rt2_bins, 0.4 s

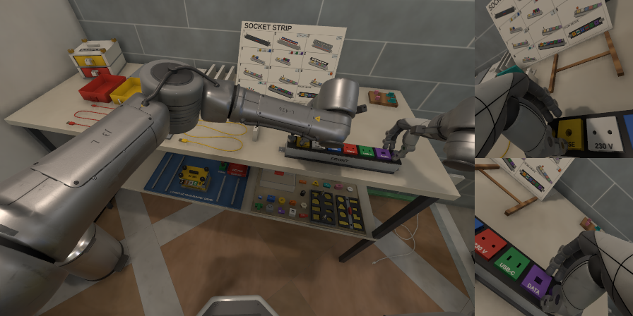R 542 -496 920, -1 0 -100, 98 -18 -1, 30, tips 14 26 134, 26 72 135, 7 72 135, -11 43 72. L 618 -226 920, 0 1 -100, -97 -23 0, 34, tips 14 -24 135, 26 -73 135, 7 -75 136, -11 -43 72. Base. Camera 133 -9 1369, 66 -2 -75, -3 -100 0

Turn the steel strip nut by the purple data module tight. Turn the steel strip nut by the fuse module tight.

0 127 98 129 128 128 128 190 128 128 128 128 128 128 128 128 128 128 128 128 116 159 128 128 128 128 197 129 125 127 128 128 128 128 129 128 128 128 128 128 128 128
